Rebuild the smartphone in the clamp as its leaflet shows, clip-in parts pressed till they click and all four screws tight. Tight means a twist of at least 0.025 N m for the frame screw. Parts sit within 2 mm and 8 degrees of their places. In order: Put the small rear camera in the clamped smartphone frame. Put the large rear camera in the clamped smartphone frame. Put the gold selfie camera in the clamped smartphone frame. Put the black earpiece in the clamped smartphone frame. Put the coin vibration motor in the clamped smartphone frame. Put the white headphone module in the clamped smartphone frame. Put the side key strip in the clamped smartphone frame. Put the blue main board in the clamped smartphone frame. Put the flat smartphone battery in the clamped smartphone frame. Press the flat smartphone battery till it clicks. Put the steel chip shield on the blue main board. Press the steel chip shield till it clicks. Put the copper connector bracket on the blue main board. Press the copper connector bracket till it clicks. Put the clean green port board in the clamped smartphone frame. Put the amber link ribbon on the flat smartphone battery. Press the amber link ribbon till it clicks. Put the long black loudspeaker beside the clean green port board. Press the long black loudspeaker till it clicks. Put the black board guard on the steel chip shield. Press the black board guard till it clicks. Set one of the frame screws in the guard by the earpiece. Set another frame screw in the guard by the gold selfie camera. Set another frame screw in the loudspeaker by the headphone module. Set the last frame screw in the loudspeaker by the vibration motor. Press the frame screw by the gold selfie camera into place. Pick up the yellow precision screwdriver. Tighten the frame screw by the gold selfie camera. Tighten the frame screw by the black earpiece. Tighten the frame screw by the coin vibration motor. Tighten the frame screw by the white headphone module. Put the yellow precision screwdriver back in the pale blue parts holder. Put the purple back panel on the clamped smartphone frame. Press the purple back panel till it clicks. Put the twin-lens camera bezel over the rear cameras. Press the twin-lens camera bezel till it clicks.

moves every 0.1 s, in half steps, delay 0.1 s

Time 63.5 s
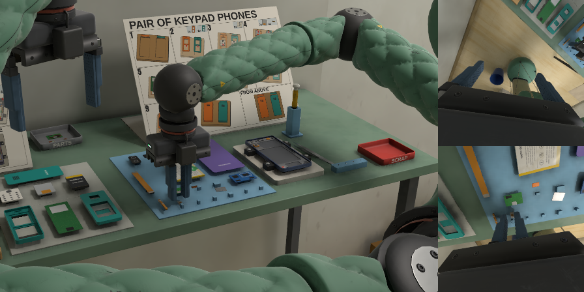C524 R484649518500600500588500547016e579588601 L448580446500600500564500577110e434575331

R505498502
hold
hold
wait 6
R502502499
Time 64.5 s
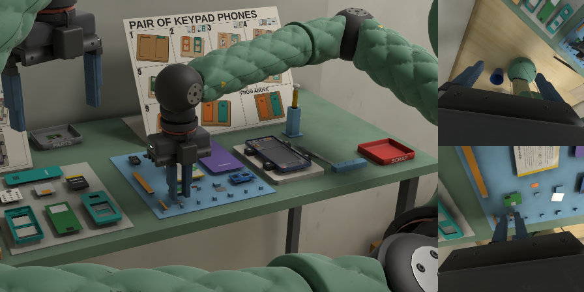C524 R484649518500600500588500547016e579588601 L448580446500600500564500577110e434575331

R503508501
R503510501
R503510501
R504506498
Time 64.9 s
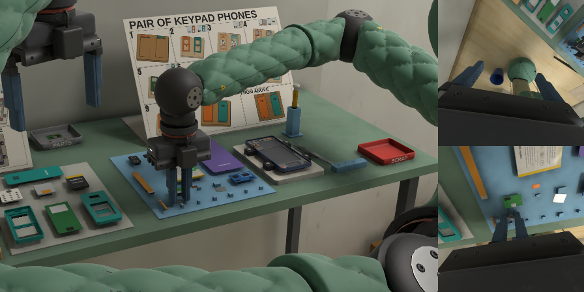C524 R484652518500600500588500547016e579589601 L448580446500600500564500577110e434575331

R504502498500502500500
R502500499
hold
R503498501
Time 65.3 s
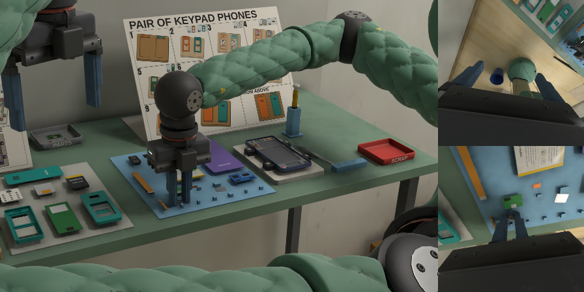C524 R484652518501600500589500546016e578590601 L448580446500600500564500577110e434575331

R503498501500500500491
hold
hold
hold
hold
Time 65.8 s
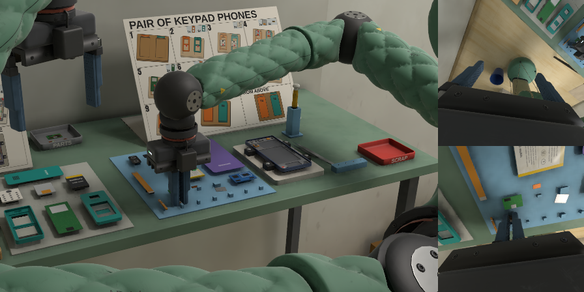C524 R484652518501600500589499546007e578590601 L448580446500600500564500577110e434575331

hold
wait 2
R504486500
R504474500
R508454503
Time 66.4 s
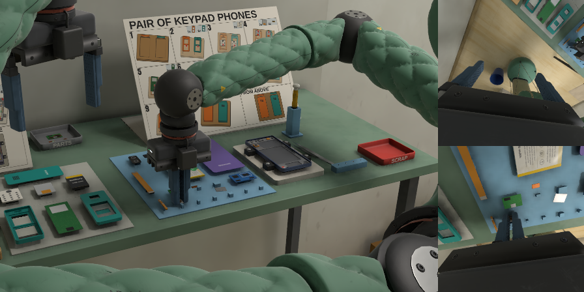C524 R484650518501600500589499546007e579589601 L448580446500600500564500577110e434575331

R520442511e520474504
R547446527e549476515
R574464543e578494528
R589480552e594506533
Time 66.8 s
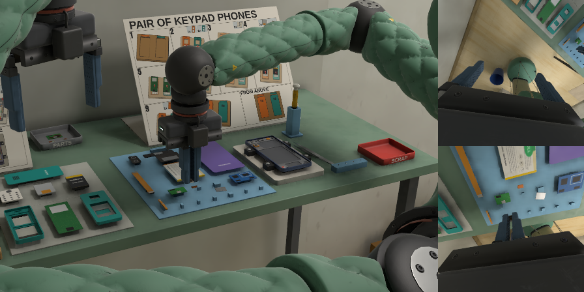C524 R494640524500600500589500546007e591583605 L448580446500600500564500577110e434575332

R592492553e600512532
R590498554e603516528
R589498552e602518522
R589498552500502500500e606514516
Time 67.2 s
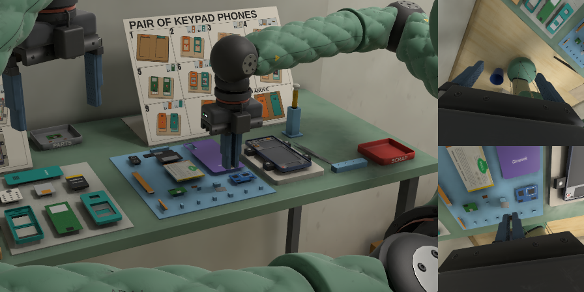C524 R513639535500600500589500546007e614586610 L448580446500600500564500577110e434575331

R589498552
R589496552
R589498552
R590502554e612522496
